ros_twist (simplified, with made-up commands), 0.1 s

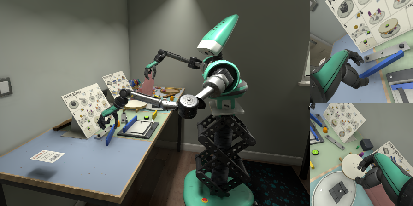R 536 -233 251, -4 8 -100, 93 36 0, 22, tips 15 28 124, 24 65 125, 6 66 125, -10 40 66, -21 39 60. L 662 382 78, -1 1 -100, -99 -15 0, 48, tips 15 -15 124, 24 -78 126, 6 -78 125, -10 -40 66, -21 -39 60. Base. Camera 242 1416 546, 15 -95 -29, -99 -16 0

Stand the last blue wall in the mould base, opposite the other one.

right_twist: {linear: {x: -0.030, y: -0.253, z: 0.085}, angular: {x: -0.08, y: -0.07, z: 0.30}}
right_gripper: {position: 0.023}
right_thumb: {thumb_x: 0.000, thumb_y: 0.000, thumb_z: 0.000}
right_index: {index_x: 0.000, index_y: 0.000, index_z: 0.000}
right_middle: {middle_x: 0.000, middle_y: 0.000, middle_z: 0.000}
right_ring: {ring_x: 0.000, ring_y: 0.000, ring_z: 0.000}
right_little: {little_x: 0.000, little_y: 0.000, little_z: 0.000}
left_twist: {linear: {x: 0.000, y: 0.000, z: 0.000}, angular: {x: 0.00, y: 0.00, z: 0.00}}
left_gripper: {position: 0.048}
left_thumb: {thumb_x: 0.000, thumb_y: 0.000, thumb_z: 0.000}
left_index: {index_x: 0.000, index_y: 0.000, index_z: 0.000}
left_middle: {middle_x: 0.000, middle_y: 0.000, middle_z: 0.000}
left_ring: {ring_x: 0.000, ring_y: 0.000, ring_z: 0.000}
left_little: {little_x: 0.000, little_y: 0.000, little_z: 0.000}
cmd_vel: {linear: {x: 0.000, y: 0.000}, angular: {z: 0.00}}
